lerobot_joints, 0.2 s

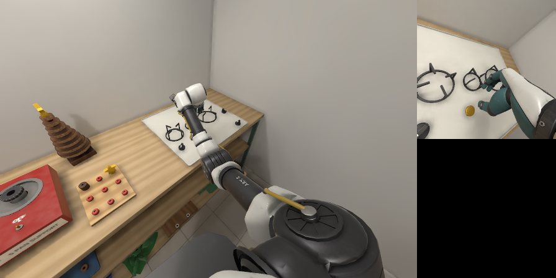R joints 53 12 66 -7 -82 22, 665 -382 133, 0 -1 -100, 86 -50 1, 31, tips 15 24 125, 24 69 126, 7 70 126, -10 40 66, -21 39 59. Torso joints 308. Base. Head -36 41. Camera 92 -52 611, 57 -43 -70, -58 -81 4
{"j1.pos": 53.1, "j2.pos": 11.9, "j3.pos": 66.2, "j4.pos": -6.6, "j5.pos": -81.6, "j6.pos": 22.4, "grip.pos": 32, "thumb_x.pos": 15.3, "thumb_y.pos": 24.0, "thumb_z.pos": 124.8, "index_x.pos": 24.1, "index_y.pos": 69.0, "index_z.pos": 126.3, "middle_x.pos": 6.6, "middle_y.pos": 70.3, "middle_z.pos": 125.8, "ring_x.pos": -10.0, "ring_y.pos": 40.1, "ring_z.pos": 66.1, "little_x.pos": -21.3, "little_y.pos": 39.2, "little_z.pos": 59.4, "t1.pos": 308.5, "forward.pos": 0.0, "left.pos": 0.0, "turn_left.pos": 0.0, "pan.pos": -35.5, "tilt.pos": 41.4}

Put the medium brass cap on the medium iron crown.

{"j1.pos": 45.0, "j2.pos": 12.7, "j3.pos": 71.5, "j4.pos": -6.1, "j5.pos": -78.0, "j6.pos": 24.1, "grip.pos": 49, "thumb_x.pos": 15.3, "thumb_y.pos": 15.8, "thumb_z.pos": 124.5, "index_x.pos": 23.9, "index_y.pos": 78.2, "index_z.pos": 125.1, "middle_x.pos": 6.6, "middle_y.pos": 78.2, "middle_z.pos": 124.8, "ring_x.pos": -10.2, "ring_y.pos": 40.4, "ring_z.pos": 66.3, "little_x.pos": -20.7, "little_y.pos": 39.3, "little_z.pos": 59.2, "t1.pos": 308.4, "forward.pos": -0.1, "left.pos": 0.0, "turn_left.pos": 0.0, "pan.pos": -35.5, "tilt.pos": 41.4}
